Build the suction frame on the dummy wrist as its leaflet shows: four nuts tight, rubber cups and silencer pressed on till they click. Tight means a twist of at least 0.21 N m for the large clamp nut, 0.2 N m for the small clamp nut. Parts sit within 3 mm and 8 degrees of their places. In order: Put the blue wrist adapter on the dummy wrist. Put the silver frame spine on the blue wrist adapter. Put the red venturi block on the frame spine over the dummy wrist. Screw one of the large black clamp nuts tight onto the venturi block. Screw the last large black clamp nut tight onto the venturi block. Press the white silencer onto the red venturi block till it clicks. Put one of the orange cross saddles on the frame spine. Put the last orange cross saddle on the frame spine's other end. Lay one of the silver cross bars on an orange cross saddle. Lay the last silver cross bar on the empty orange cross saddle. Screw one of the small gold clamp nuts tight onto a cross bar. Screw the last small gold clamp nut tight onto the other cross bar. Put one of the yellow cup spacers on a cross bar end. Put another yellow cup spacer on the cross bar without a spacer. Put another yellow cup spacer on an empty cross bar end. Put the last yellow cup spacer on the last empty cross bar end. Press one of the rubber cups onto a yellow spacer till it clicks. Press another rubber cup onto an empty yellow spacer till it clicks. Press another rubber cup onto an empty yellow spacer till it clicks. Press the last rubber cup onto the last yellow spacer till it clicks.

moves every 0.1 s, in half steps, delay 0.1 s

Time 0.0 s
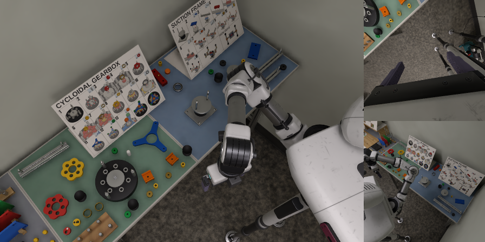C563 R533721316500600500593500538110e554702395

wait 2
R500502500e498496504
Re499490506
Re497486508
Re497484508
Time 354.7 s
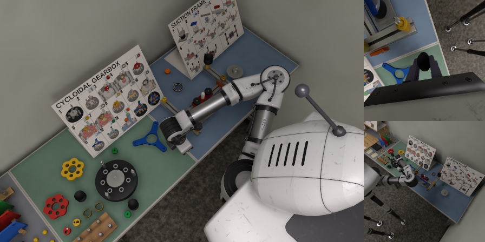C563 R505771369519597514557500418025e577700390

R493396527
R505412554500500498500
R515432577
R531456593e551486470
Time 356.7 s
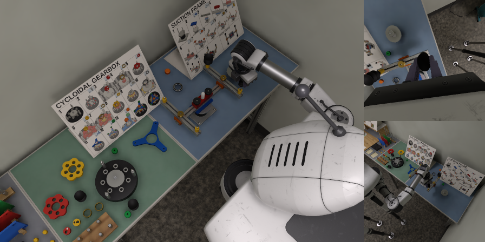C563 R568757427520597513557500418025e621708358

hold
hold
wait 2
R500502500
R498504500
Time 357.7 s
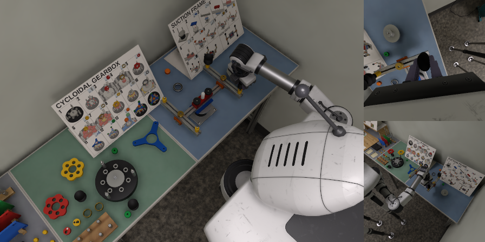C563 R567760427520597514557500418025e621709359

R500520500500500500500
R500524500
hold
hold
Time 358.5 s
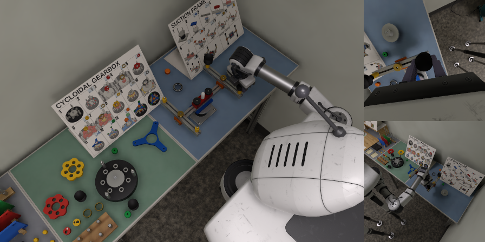C563 R567763427520597514557500418036e622711359

R500516500
R500522500
R500526500
hold
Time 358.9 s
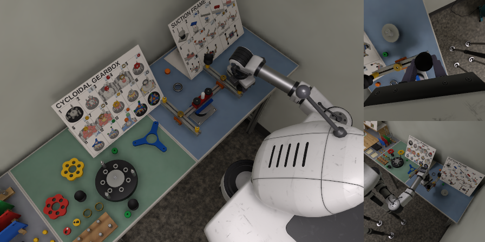C563 R567763427520597515557500418037e622711359

hold
R500516500
R500506500
R500498500
R500494500
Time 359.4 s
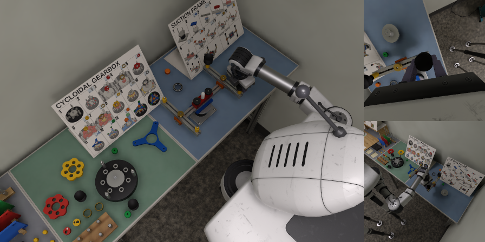C563 R567763427520597514557500418037e622710359

R500492500
hold
hold
R500496500498500500517
R500498500498500500521
R500500500
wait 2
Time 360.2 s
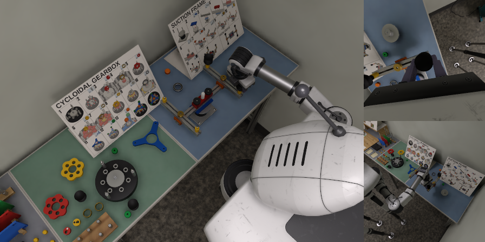C563 R567763427520597514557500418041e622710359

hold
hold
hold
hold
R493472495
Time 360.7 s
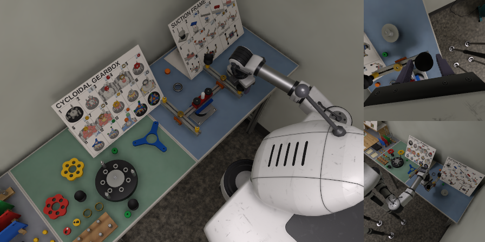C563 R567763427520597514557500418058e621710359

R487442490
R474416481
R460416473500498500496
R436446457498492500500
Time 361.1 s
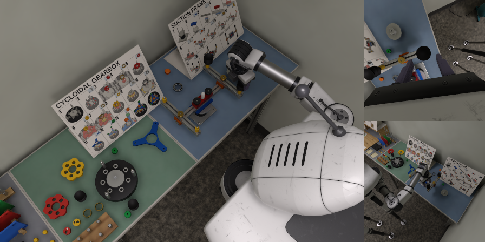C563 R562748424520597514558500418058e619702359

R417486444496490500500
R404512437494488503500
R402520435494488503500
R402522435494488503500
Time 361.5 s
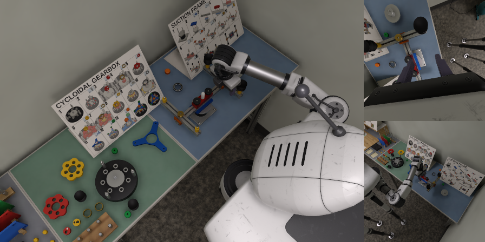C563 R543748412518598513564498423054e613700365

R404524435496488502500
R404524435496488502500
R402522435494486503500
R402522435494486503500
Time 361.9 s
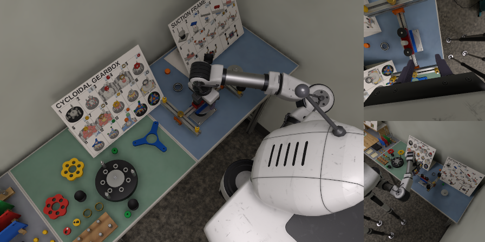C563 R523752398516598512571497429054e602698375

R404522437494488503500
R404522437496488502500
R404520437496488502500
R402522435497488504500
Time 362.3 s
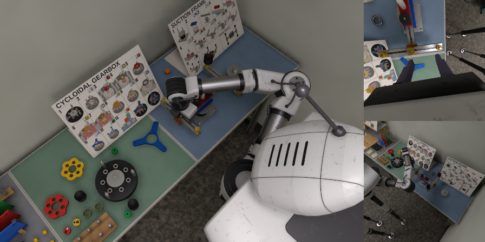C563 R502757385514599510577496436054e584697386

R402522435495488505500
R402522435495486505500
R404520437496486502500
R402522437496488502500
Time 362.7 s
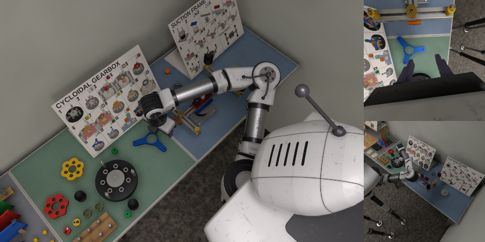C563 R482761372511599508582496444054e561697393

R402522437497488504500
R404522435495488505500
R404520435495488505500
R402520435497488504500
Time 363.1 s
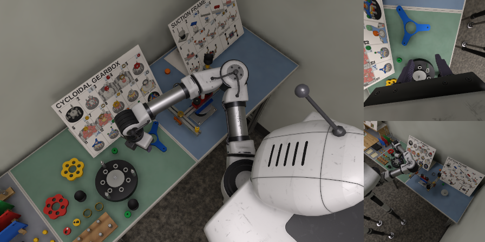C563 R462766359508599506587496451054e537699394

R402522435497488504500
R402522435497486504500
R402522437497486504500
R402520437497488504500
